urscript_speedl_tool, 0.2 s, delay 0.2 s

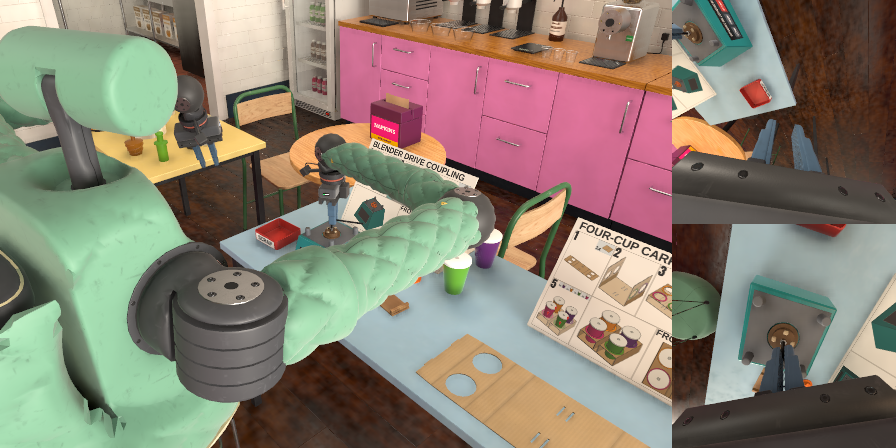R -18 767 1314, 1 100 0, 27 0 96, 4. L -343 585 1313, 9 95 29, -99 13 -11, 24. Base. Camera 946, -1 51 86, 100 1 0

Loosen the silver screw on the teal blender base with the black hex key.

speedl(in_tool([0.002, 0.012, 0.000, -0.01, 0.04, -2.05]), a=5) # right
rq_move(255) # right
speedl(in_tool([0.000, 0.000, 0.000, 0.00, 0.00, 0.00]), a=5) # left
rq_move(200) # left
set_base([0.000, 0.000, 0.00])
